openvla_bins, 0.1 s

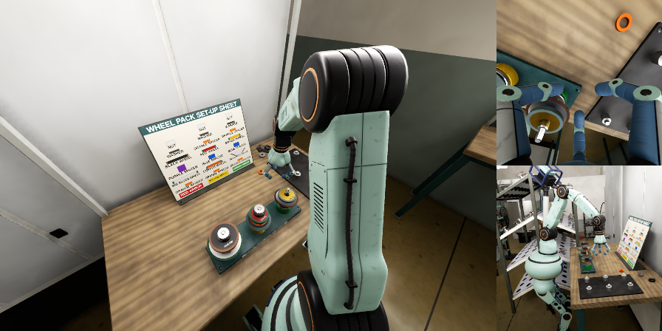R 126 41 749, 0 72 69, 84 -37 39, 52, tips 0 -34 136, 29 17 135, -29 17 135. Base. Head -36 44. Camera 1536, 0 -72 -69

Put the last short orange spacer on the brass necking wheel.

123 125 145 128 127 127 88 128 128 127 128 128 128 128 128 128 128 128 128 128 128
